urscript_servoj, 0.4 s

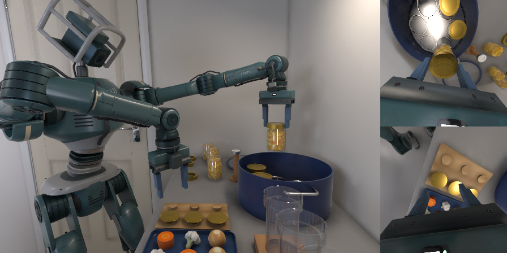R joints 102 9 -110 93 -78 68 -82, 423 34 108, 0 6 -100, 30 95 6, 72. L joints 104 38 -95 42 -85 100 -90, 596 406 256, 1 0 -100, -100 7 -1, 65. Torso joints 415. Base. Camera 853 -400 392, -62 76 -17, 78 63 -4
servoj([1.7753, 0.1511, -1.9195, 1.6161, -1.3615, 1.1912, -1.4383]) # right
rq_move(88) # right
servoj([1.8101, 0.6712, -1.6590, 0.7410, -1.4899, 1.7411, -1.5739]) # left
rq_move(104) # left
set_torso([0.415])
set_base([0.000, 0.000, 0.0000])

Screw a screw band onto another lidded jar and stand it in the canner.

servoj([1.7821, 0.1205, -1.9359, 1.6118, -1.3678, 1.2308, -1.4659]) # right
servoj([1.8127, 0.6703, -1.6584, 0.7411, -1.4892, 1.7442, -1.5730]) # left
rq_move(124) # left
set_base([0.000, 0.000, 0.0002])
